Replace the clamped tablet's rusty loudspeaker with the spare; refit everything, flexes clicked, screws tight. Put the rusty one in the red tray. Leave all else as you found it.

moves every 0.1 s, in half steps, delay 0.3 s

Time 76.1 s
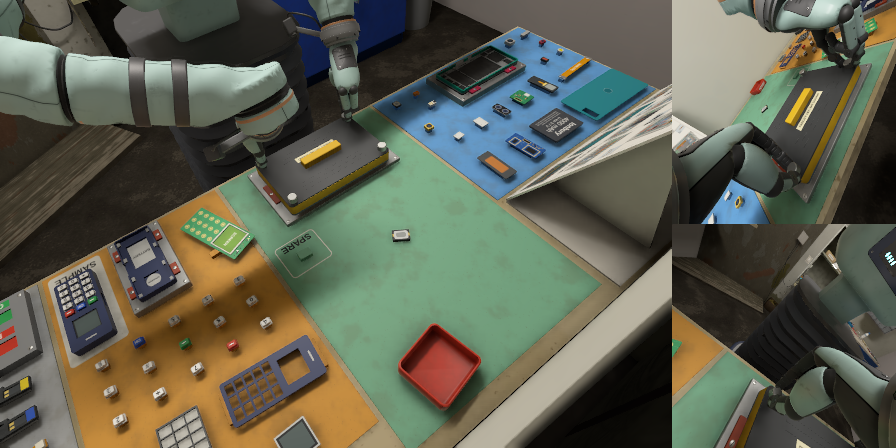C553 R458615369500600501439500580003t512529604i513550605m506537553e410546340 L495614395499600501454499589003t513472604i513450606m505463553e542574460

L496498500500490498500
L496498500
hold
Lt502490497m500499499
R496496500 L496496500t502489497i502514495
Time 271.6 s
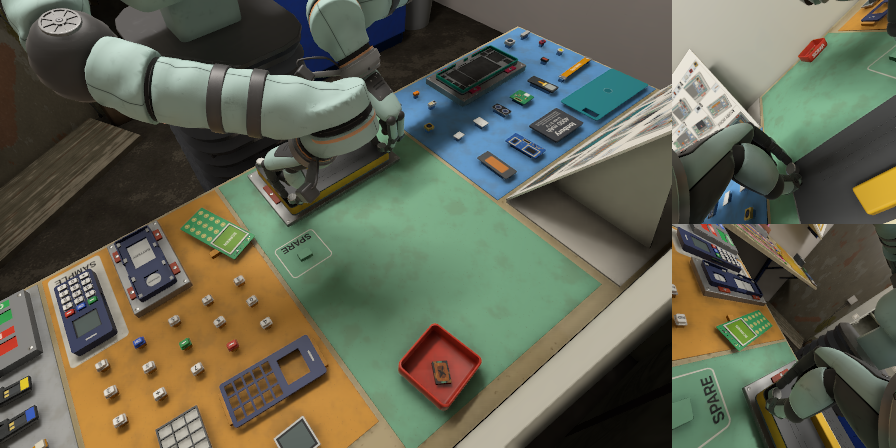C553 R473615348501600501414500551006t513526604i513552605m505537562e426553349 L509614374500600499424500565006t513474604i513448606m505464563e542562444

R498498502500586500500t502511496i502489495m500500497 L498496502500588500500t500497499i501508498m500500499
R498496502500604500500t502513496i502488496 L500496500502604500500t500492497i502514496m500500497
R496496500500608500500i502488496m500500497e425506465 L498496500502610502500t501489496i503518494
R496496500500606498500i502489496 L496496502500608502500t501488496i503516495m500500497
R496496500502596498500m500500497 L496496502498596502500t501487496m500500497e510434490
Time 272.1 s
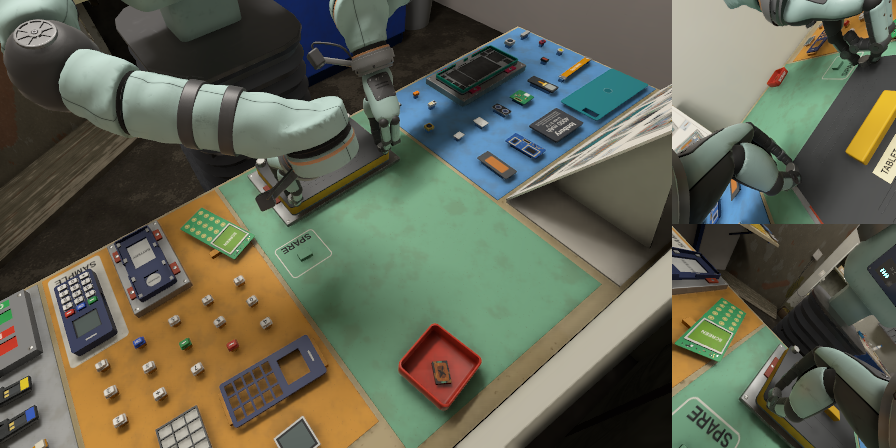C553 R473615348500600499453500588004t513527604i514549605m506537560e420554346 L509615374501600501469499595003t513472605i513448606m505464562e548558451

R496496500502588498500 L498496500500586502500
R498494500500592498500 L500496500502588500500i502515494m500500497e491502476
R498494502500598498500m500500498 L500496500500598500500
R498494500500602500500 L498496502500604504500t501488496i501513495m500500497
R498496500500604500500 L498496502500606504500
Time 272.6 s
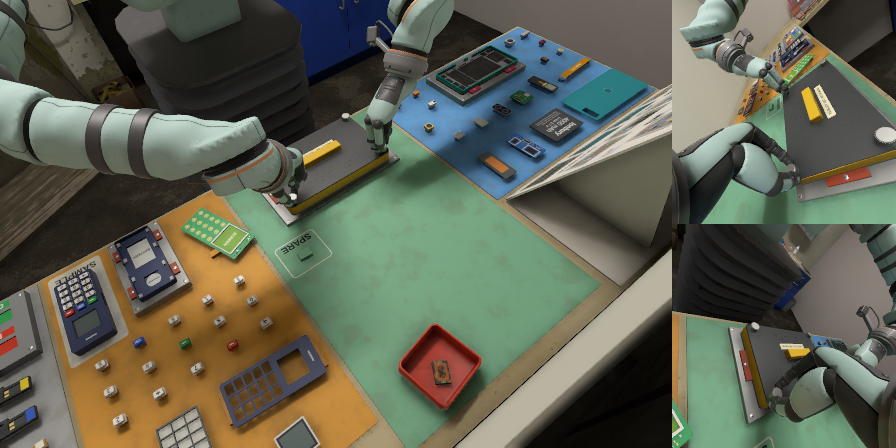C553 R473615348500600499552501586003t512528604i514550605m506537557e394555338 L509614373502600501565498576003t513472604i514451606m505464557e551544453

R496496500500602498500t503511496m500500498 L496496502500604502500t502487495i502514494m500500498
R496496504500598498500e472506501 L498498502500600500500
R496496504500596498500 L498498502500598498500
R496496502498602498500 L498496502500604498500m500499499
R498496502498608498500 L498496502502608498500
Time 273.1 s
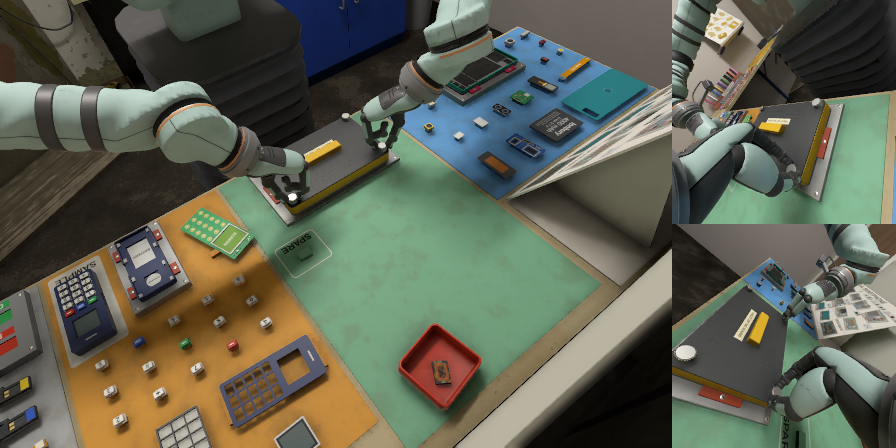C553 R473615348499600500599501516003t512529604i514550605m506537554e382550336 L509615374500600500600500499003t513473604i514451606m505463554e545552442

R498496502498612498500 L498496502502610498500e431488427
R498496502498606500500 L498496502500604498500
R498496504498586500500 L498496502500588498500
R498496504496560500500 L500496502500564496500
R498496504496532500500 L498496502500532496500
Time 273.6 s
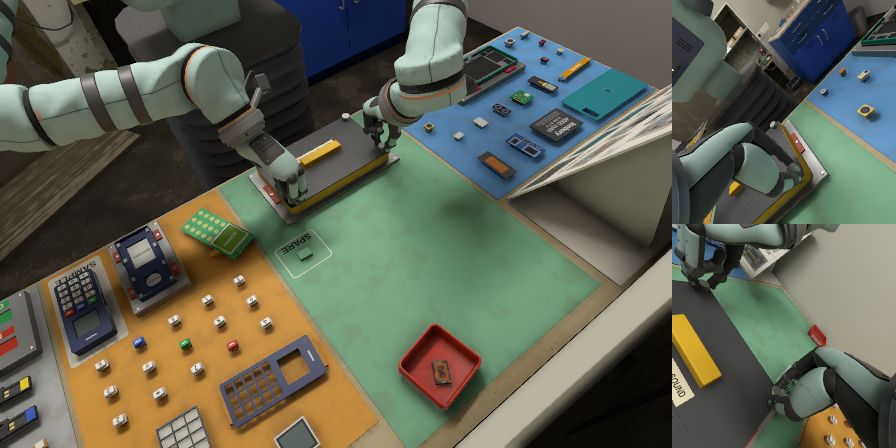C553 R473615348500600501559501420003t513529604i514550605m506537554e388565340 L509615374499600500546500411003t515473604i514451605m505462553e527551420

L498496500500510498500
hold
hold
Rt502510497i501486495m500501499 L498496502500500500500
hold
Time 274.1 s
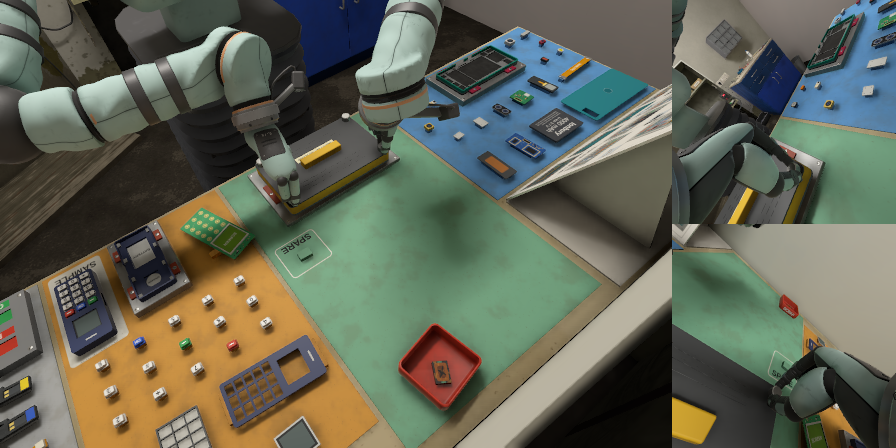C553 R473615348501600500534499406003t513529603i514551605m506537554e394568343 L509615374500600500518500402003t515472604i514450605m505462553e524551418

hold
hold
hold
hold
hold
hold
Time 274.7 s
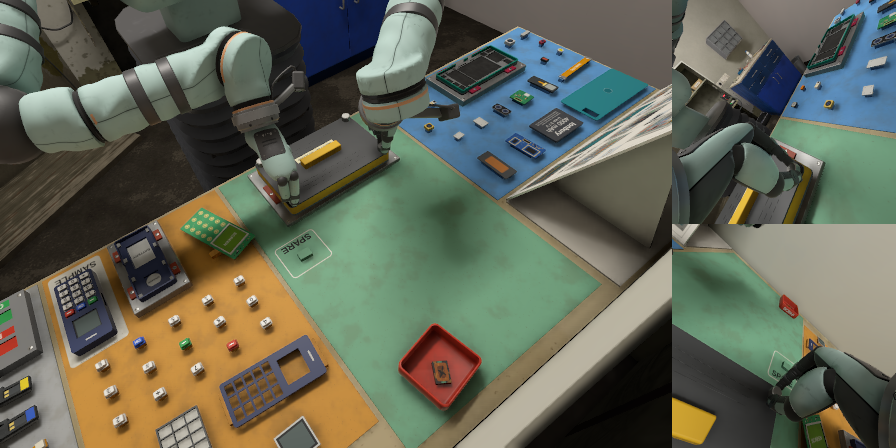C553 R473615348501600500534499406003t514529604i513550605m506538553e394568343 L509615374499600500518500402003t515472604i514450605m505462553e524551418

R498496502500496502500t501509498i502488496 L498496502500496498500t499489497i501512496m500500499
R498496502500490502500t500504499i501495499 L498498502500490498500t500495499i500505499
R498496502500470500500t500499500i500501500 L498498502500470498500t500501500i500499500m500500501
R498496502500446500500i500501500 L498498502500446498500m500500501
R498496502500418500500t500498500i500501500 L498498502500420500500t500502500i500498500
R500496502500398500500t500498500i500501500 L498498502498400500500t500502500i500498500
R500496502500390500500t500496500i500503500 L500498502498392500500t500504500i500494500
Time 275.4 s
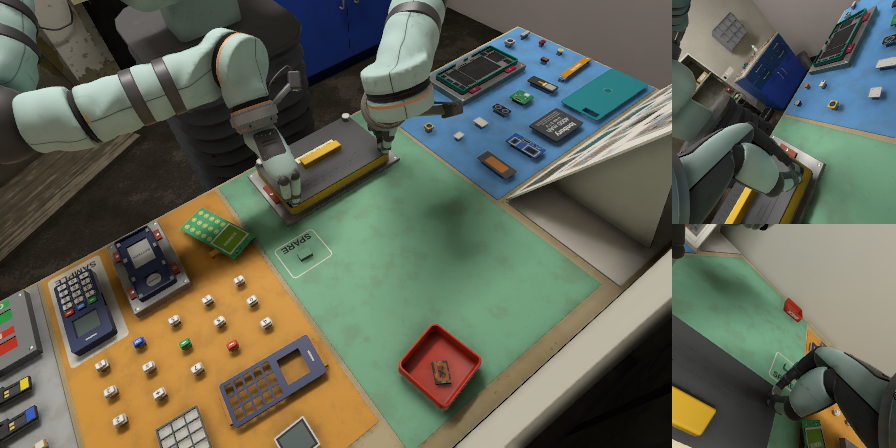C553 R473615348500600500545500410004t514528604i513551606m506538553e392567342 L509615374500600500529500404004t514473604i514450606m505462553e525551418

R500496502502390500500t500497500i500503499 L502496504500392500500t499505500i499493500m500501504
R500494502502394500500 L502496504500394500500i499492500m500500505e557500574
R500494502502400500500 L500496502498398500500t499501500i499497500m500500505
R500494502500398500500 L500496502498396500500i499500500m500500505
R500496508500392498500i502493499 L498496504498394500500t499499500
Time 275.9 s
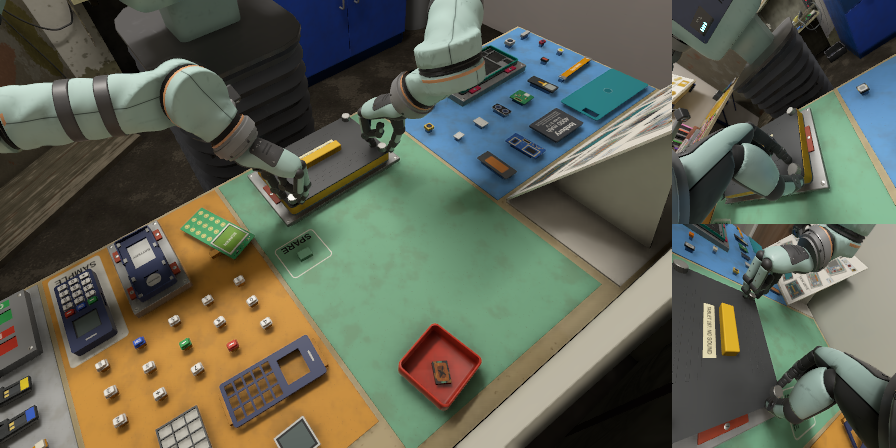C553 R473615348499600500600501491012t514524604i512558606m506538553e380552336 L509615373501600501596499473013t514479604i514444605m505463556e541552436

R497496516502394498500i502491499 L498494506498396500500
R496496508500400498500i501497500m500499501 L500496504498400500500i500501500m500500501
R498498502500404500500t499499500i500501500m500499504 L500498502498408500500m500500501
R500500498500410502500m500500505 L496498502498416502500e507494516
R498500500500412502500t499498500m500500505 L496498500500416502500e499550522
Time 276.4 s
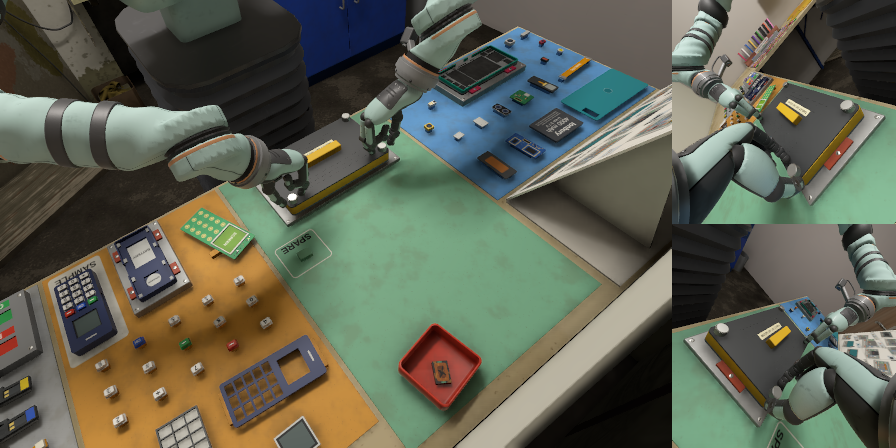C553 R473614348500600500571500571011t514523604i513556605m506538553e388553337 L509614373501600501581498559013t513479604i513442605m505463561e550548451

R498498502498406502500m500500505 L500498500500406500500
R498496502496396500500t499500500m500499505 L502496502498394498500t500498500i500501500
R496498502496390500500t500502500i500499500 L500498502498390496500t500497499i500504499
R496498500498390502500t500507499i500495499m499500500 L498498502498390498500t501492498i501508498m500500498
R498496500496408502500t500503500i500498500m499500501 L498498500498406498500t500499500i500501500m499500500
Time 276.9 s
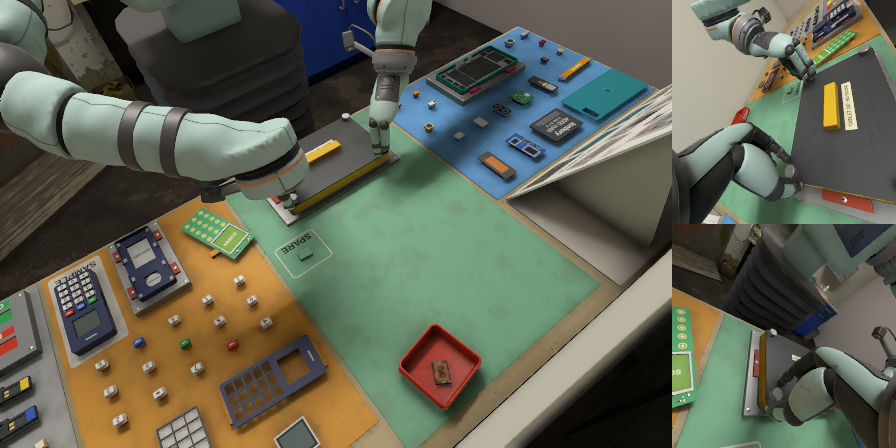C553 R473615348501600501481499598013t513522604i513557605m506537560e414554343 L509615374499600502499498600013t513479604i513443605m505463562e550555455

R498496500496430502500t500503501i500494501 L498498500500430496500t500498501i500502501m500500501
R498498500498462502500t499497501i499499501m500500501 L496496502502464496500i499497501
R496498500498494500500i500496500 L496496502502494498500t499497500
R498498502498526500500t500503499 L500498502502524500500t500496500
R498498502498552500500t500509498i501493498m500500499 L500498502500552500500t500497499i501506499m500500499
